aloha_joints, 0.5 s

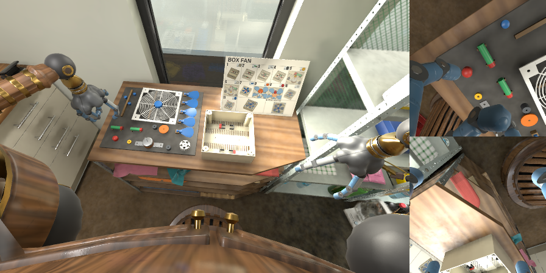R joints -70 -56 90 144 73 -109 -74, 366 -418 213, 9 15 -99, -25 96 12, 195, tips 0 -110 179, 109 0 179, 0 109 179, -109 0 179. L joints 86 81 -100 110 79 -84 -140, 535 534 153, -2 -1 -100, 97 25 -2, 96, tips 0 142 158, 47 0 179, 0 26 114, -47 0 179. Torso joints 412. Base. Head 6 60. Camera 99 7 819, 49 5 -87, 10 -100 0
[1.503, 1.416, -1.754, 1.926, 1.375, -1.465, -2.440, 0.49, 0.000, 0.142, 0.158, 0.047, 0.000, 0.179, 0.000, 0.026, 0.114, -0.047, 0.000, 0.179, -1.215, -0.970, 1.575, 2.509, 1.280, -1.898, -1.299, 1.00, 0.000, -0.110, 0.179, 0.109, 0.000, 0.179, 0.000, 0.109, 0.179, -0.109, 0.000, 0.179, 0.412, 0.000, 0.000, 0.000, 0.098, 1.050]

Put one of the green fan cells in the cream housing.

[1.438, 1.350, -1.841, 1.783, 1.296, -1.355, -2.741, 0.49, 0.000, 0.142, 0.158, 0.047, 0.000, 0.179, 0.000, 0.026, 0.114, -0.047, 0.000, 0.179, -1.212, -0.969, 1.572, 2.510, 1.279, -1.897, -1.301, 1.00, 0.000, -0.110, 0.179, 0.109, 0.000, 0.179, 0.000, 0.109, 0.179, -0.109, 0.000, 0.179, 0.412, 0.000, 0.000, 0.000, 0.096, 1.050]
